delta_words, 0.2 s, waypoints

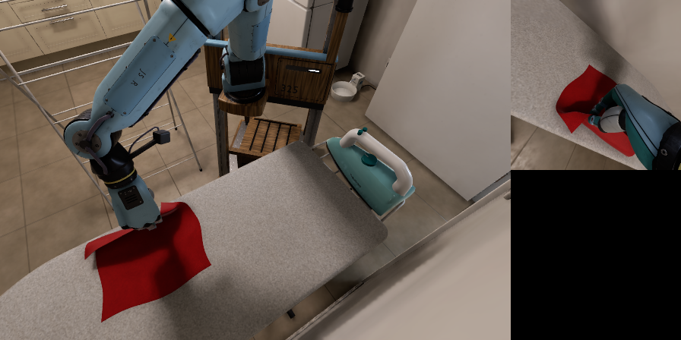R -233 551 261, -10 98 18, 48 21 -85, 0, tips 15 42 124, 18 54 126, 6 45 64, -10 43 57, -22 41 52. Camera 1484, 0 81 58, 100 0 0

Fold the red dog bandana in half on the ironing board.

R right 40 near 70 tipnear 2 tipright 1t500508497i501489496m500500500r500500500l501499501
